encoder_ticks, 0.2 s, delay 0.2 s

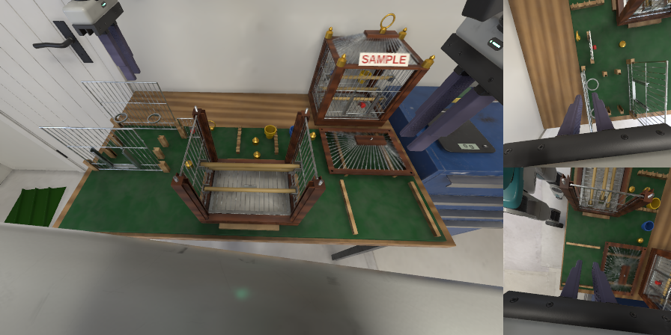R joints 131 55 -114 112 -65 92 -43, 397 -256 1102, 0 0 -100, 100 9 0, 23. L joints 104 36 -103 39 -79 95 -82, 610 412 1057, 2 -1 -100, -100 -10 -2, 23. Torso joints 395. Base. Head 7 57. Camera 140 9 1350, 54 7 -84, 12 -99 0
3543,2670,754,3319,1312,3096,1562,23,3235,2458,879,2496,1148,3128,1117,23,395,0,0,2048,2127,2699

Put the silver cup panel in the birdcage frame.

3543,2670,754,3318,1313,3096,1561,23,3229,2448,877,2470,1143,3121,1100,23,395,0,0,2048,2126,2698
